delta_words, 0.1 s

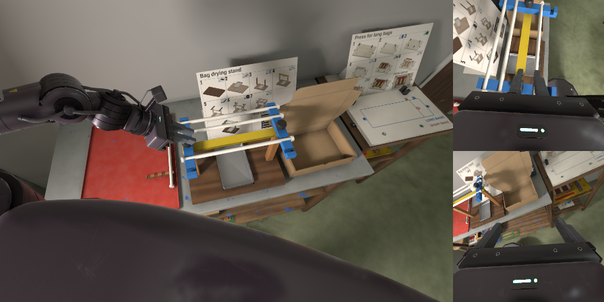R 580 401 33, -21 64 74, 96 26 5, 110. L -102 478 321, 67 72 18, 26 0 -97, 21. Base. Head 17 60. Camera 805, 0 87 50, 100 0 0

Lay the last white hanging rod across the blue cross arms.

R right 0 L left 54 down 27 near 1 tipnear 3 ccw 13 tipleft 3 B500500500 E500500
